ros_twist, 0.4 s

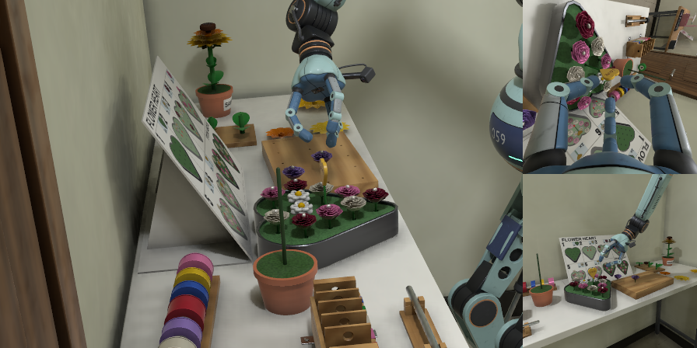R 516 114 955, 25 73 -64, 65 36 67, 36, tips 0 -26 147, 23 13 147, -22 13 147. Base. Camera 1031 1393 1442, -28 -89 -37, -94 33 -8

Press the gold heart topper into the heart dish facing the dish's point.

twist: {linear: {x: -0.022, y: -0.071, z: 0.092}, angular: {x: 0.00, y: 0.00, z: 0.00}}
gripper: {position: 0.036}
thumb: {thumb_x: 0.000, thumb_y: 0.000, thumb_z: 0.000}
index: {index_x: 0.000, index_y: 0.000, index_z: 0.000}
middle: {middle_x: 0.000, middle_y: 0.000, middle_z: 0.000}
cmd_vel: {linear: {x: 0.000, y: 0.000}, angular: {z: 0.000}}
